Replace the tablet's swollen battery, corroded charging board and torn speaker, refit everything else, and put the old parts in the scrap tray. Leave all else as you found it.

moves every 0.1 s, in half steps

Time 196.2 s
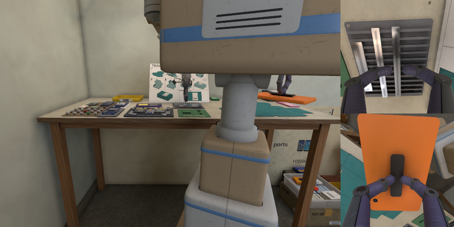C514 R620521443500600500421500439010t500487644i500514645e659424416 L522549528500600500499500600017t500517630i500484630e495455487

L496496493
hold
hold
hold
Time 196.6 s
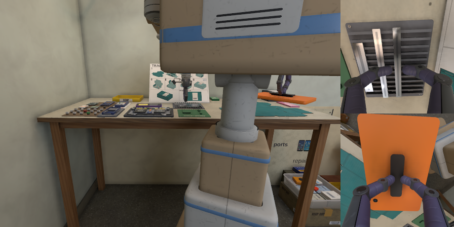C514 R620521443500600500421500439010t500487644i500514645e659424416 L522549527500600500499500600017t500517630i500484630e494455487

L500506497
L500514497500502500500
L499514496
L499510496
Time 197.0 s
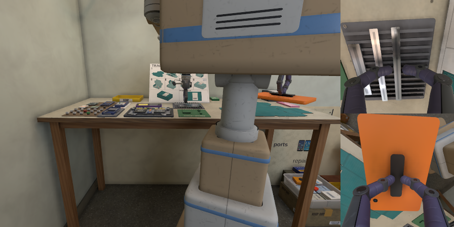C514 R620521443500600500421500439010t500487644i500514645e659424416 L522551528500600500499500600017t500517630i500484630e495457486

L499506496
L499504496
hold
hold
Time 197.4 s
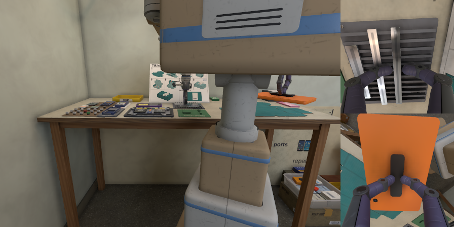C514 R620521443500600500421500439010t500487644i500514645e659424416 L522553528500600500500500600017t500517630i500484630e496458486

hold
Lt500495500i500505500
hold
Lt500495500i500505500
Lt500496500i500505500
